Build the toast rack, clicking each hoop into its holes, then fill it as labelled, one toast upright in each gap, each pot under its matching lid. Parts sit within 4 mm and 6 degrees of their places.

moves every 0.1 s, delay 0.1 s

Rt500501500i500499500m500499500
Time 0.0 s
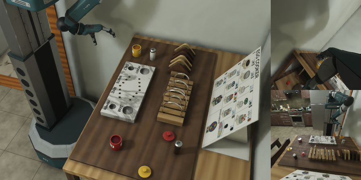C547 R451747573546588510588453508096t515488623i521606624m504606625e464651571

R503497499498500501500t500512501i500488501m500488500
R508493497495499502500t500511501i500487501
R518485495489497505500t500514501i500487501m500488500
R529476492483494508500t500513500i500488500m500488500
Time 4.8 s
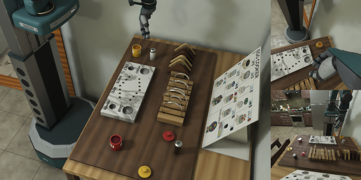C547 R508703518513580441484560578018t515530624i521564625m504564625e434601546

R500521500e501521500
R500520500e500521500
R499521500e500522500
R499522500e501523500
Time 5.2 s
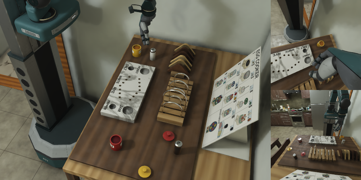C547 R508712518513580441484560578018t515530624i521564625m504564625e434610546

R500522500e501522500
R500520500e501521500
R500516500e499520500
R500511500e498516500
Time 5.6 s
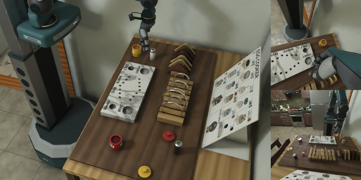C547 R508721518512580441484560578018t515530624i521564625m504564625e434619546

R500505500e499509500
hold
hold
hold
hold
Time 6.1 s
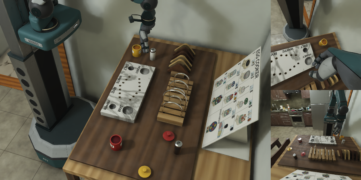C547 R508722518513580441484560578018t515530624i521564625m504564625e433621546

R500501500
B505500497
B518500488
B534499477
R503503497 B546499469
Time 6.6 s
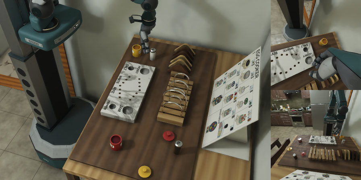C547 R510721513512580441486561578018t515530624i521564625m504564625e439621541

R502502497 B551498466
B548499468
B538499475
B522500486
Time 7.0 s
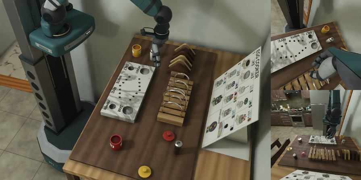C547 R523722489506580440493560580018t515530624i521564625m504564625e453621524

R498499502500500500500
hold
hold
hold
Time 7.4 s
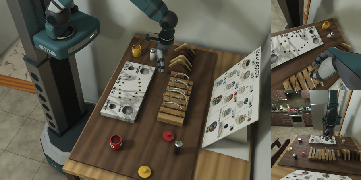C547 R524722485505580440494560580018t515530624i521564625m504564625e454621523

hold
hold
hold
hold
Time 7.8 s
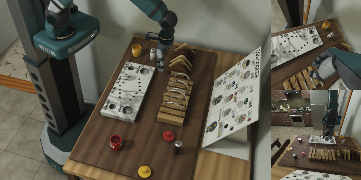C547 R524722485505580440494560580018t515530624i521564625m504564625e454621523

hold
hold
hold
hold
R505502502500502500500
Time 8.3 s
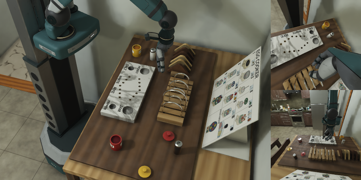C547 R524722485505580440494560580018t515530624i521564625m504564625e454621523

R510504505500504500500
R520507511500507500500
R530510515500511500500
R540513519500515500500
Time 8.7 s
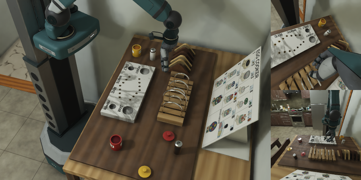C547 R532725489498580440503560580018t515530624i521564625m504564625e461626523

R544516521500516500500
R540517520500515500500
R533516516500513499500
R522512510500509499500
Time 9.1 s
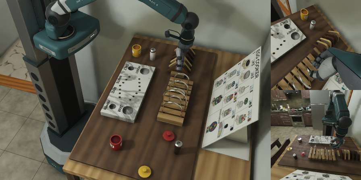C547 R547731497485580442518560578018t515530624i521564625m504564625e471637524

R512508506500505499500
R505504503
R502501501500501500500
hold
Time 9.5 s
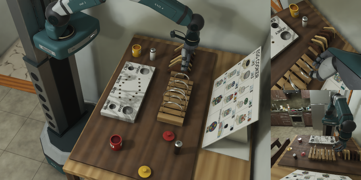C547 R551734499482580443524560576018t515530624i521564625m504564625e476644525

hold
hold
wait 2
R500503499
R500506499
